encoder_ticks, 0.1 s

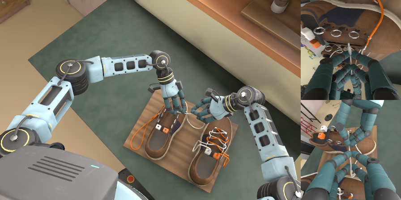R joints 64 38 -78 75 -65 76 -156, 478 -95 142, -29 61 -74, 95 14 -26, 0, tips 19 -4 133, 19 7 133, -19 6 133, -19 -6 133. L joints 70 20 -89 65 -59 71 49, 461 -23 129, -39 -58 -71, 84 9 -53, 0, tips 18 7 131, 19 -9 132, -19 -6 132, -19 6 132. Torso joints 777. Base. Camera 149 -127 1025, 31 23 -92, 48 -88 -6
2781,2484,1164,2905,1305,2916,279,0,19,-4,133,19,7,133,-19,6,133,-19,-6,133,2840,2272,1040,2786,1372,2860,2607,0,18,7,131,19,-9,132,-19,-6,132,-19,6,132,777,0,0,2048

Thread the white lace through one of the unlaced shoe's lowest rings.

2781,2483,1164,2903,1305,2915,277,0,19,2,130,19,-2,129,-19,-2,129,-19,2,129,2837,2278,1040,2795,1369,2849,2609,0,18,2,129,19,-1,129,-19,1,129,-19,-1,129,777,0,0,2048
